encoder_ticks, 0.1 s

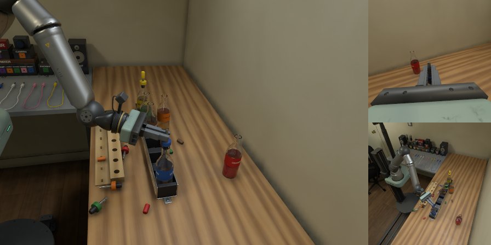R joints -1 37 -26 117 -4 -49 17, 667 -237 214, 91 -35 -21, -36 -93 0, 8. Torso joints 512. Base. Camera 516 -839 655, 27 80 -53, 96 -27 9
2039,2469,1751,3378,2006,1485,2244,8,512,0,0,2048

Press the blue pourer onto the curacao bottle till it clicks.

2043,2491,1757,3376,2013,1466,2245,0,512,0,0,2048
